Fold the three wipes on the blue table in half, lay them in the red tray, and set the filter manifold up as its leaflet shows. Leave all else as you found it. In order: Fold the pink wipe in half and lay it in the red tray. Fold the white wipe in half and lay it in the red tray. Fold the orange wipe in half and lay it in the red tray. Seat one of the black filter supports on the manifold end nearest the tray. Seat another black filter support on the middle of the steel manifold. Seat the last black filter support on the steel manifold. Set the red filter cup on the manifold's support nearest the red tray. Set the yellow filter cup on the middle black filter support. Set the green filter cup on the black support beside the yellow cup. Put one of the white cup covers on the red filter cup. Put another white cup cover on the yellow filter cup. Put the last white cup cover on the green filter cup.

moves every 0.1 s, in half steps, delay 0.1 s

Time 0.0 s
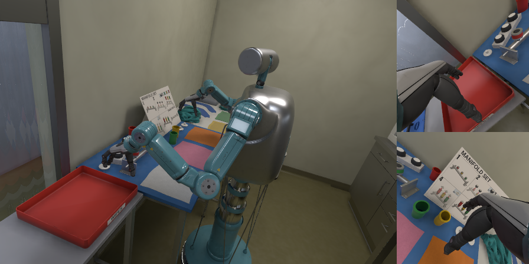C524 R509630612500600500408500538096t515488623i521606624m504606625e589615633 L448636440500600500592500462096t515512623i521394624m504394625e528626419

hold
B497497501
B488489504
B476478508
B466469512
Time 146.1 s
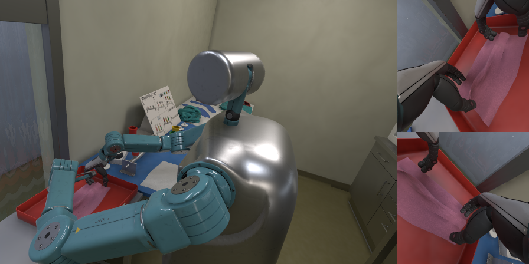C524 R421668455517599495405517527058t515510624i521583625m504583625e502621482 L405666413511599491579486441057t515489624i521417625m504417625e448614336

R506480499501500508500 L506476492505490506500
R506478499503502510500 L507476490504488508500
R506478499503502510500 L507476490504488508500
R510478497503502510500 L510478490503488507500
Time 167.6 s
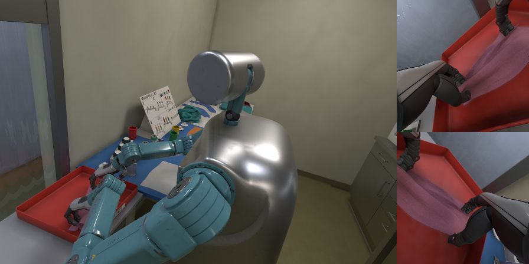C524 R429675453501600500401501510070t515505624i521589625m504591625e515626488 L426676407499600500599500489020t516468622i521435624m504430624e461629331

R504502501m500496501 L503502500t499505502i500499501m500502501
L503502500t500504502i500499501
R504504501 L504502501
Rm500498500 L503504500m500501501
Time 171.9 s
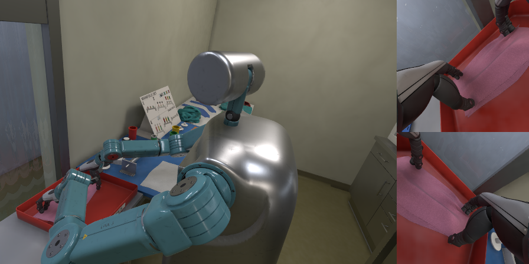C524 R410675457503600499405504530070t515505625i521589626m505589625e500622477 L398675413500600500595500469074t514484625i521395624m504396626e452619339

R482504504501506498500 L472506505500504500500
R485504504m500501500 L478506504500504500500
R488504503498504499500 L480506503500504500500
R492504501498502499500
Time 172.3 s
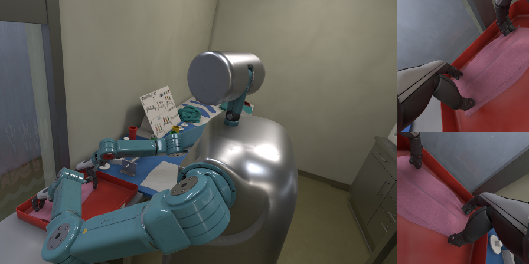C524 R407675458504600499406504533069t515505625i521589626m505589625e498621475 L394675414500600500594500467074t514484625i521395624m504396626e451618341

Rm499502500
hold
hold
R500492500 L498494499
R503480500 L501482498
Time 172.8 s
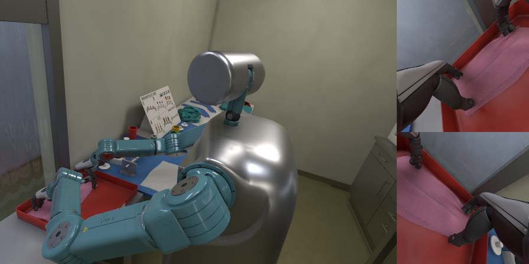C524 R407675458504600499406504533070t515505625i521589626m504590625e497621475 L394675414500600499594500467073t514484625i521395624m504395626e451617341

R503472500e500488514 L501472498
R503472500m500499500 L501472498
R501482498 L500482500
R500494500
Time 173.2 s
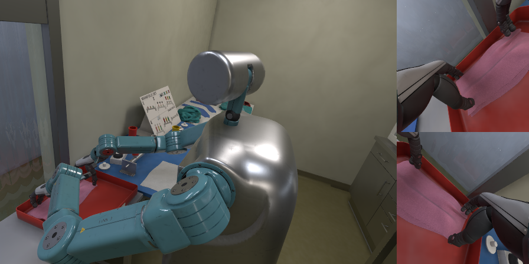C524 R408669458504600499406504533070t515505625i521589626m504590625e497619477 L394670414500600500594500467073t514483625i521395624m504395626e450616340

hold
hold
hold
R510490497502500501500t500504500i500496500m500495500 L508490496t501507500i500508501m500504500
R519480494500500503500 L519480491i500514501m500510500
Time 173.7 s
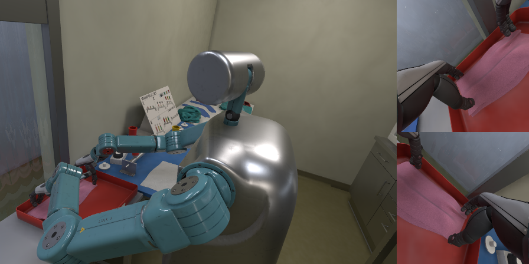C524 R408669458504600499406504533068t515505625i521588626m504589625e498619477 L395669414500600500594500467073t514484625i521397625m504396626e450616339

R530472489500500503500t500504500i500496500m500495500 L528472485502500501500i500514501m500511500
R535468486502500504500t500503500m500499500 L532468483i500511500m500511500
R542466483502498504500t500513499i500492499m500496499 L537466480i500509500m500511500
R547468482501498506500t500501500i500499500m500499500 L542466479500498500500i500503500m500510500
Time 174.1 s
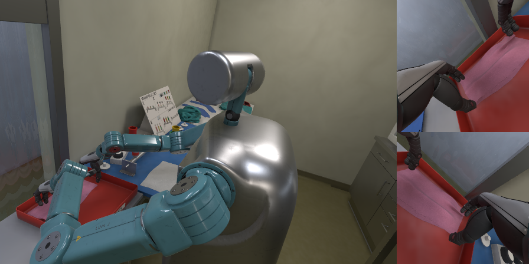C524 R416661455500600500405500532053t515514624i521581625m504583625e503621482 L402662410499600501594501467062t515490625i521415626m505412626e450617332

R553470481t501513499i500491500m500495500 L548470478i500503500m500505500e501500464
R557474479502500501500t500495500i500503500m500501500 L552474476500500500500t500499500m500500499e501500464
R558476480m500501500 L553476474t500488499i500508499m500502499
R558480477500500500500i500505500 L554478472t500499500i500500499m500501500
